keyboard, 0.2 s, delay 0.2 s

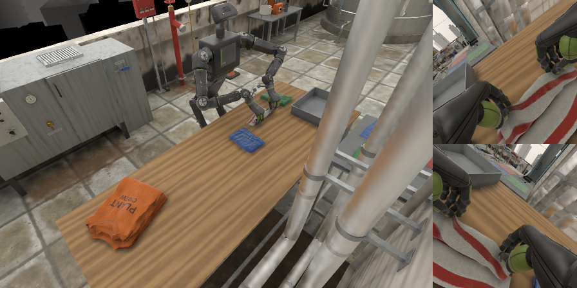R 273 1065 1391, 8 99 7, 80 -2 -60, 2, tips 17 43 122, 21 60 126, 3 60 126, -13 53 122, -28 54 109. L 380 1060 1506, -8 99 -9, -59 3 81, 0, tips 17 -44 122, 23 -60 126, 4 -58 125, -12 -52 122, -28 -54 110. Base. Camera 1113, -3 68 73, 100 4 0

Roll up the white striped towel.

R> a7 r5 w8 k3 l3 x2 index 0 -1 0 little 0 -1 0 L> a6 r5 w7 k4 l4
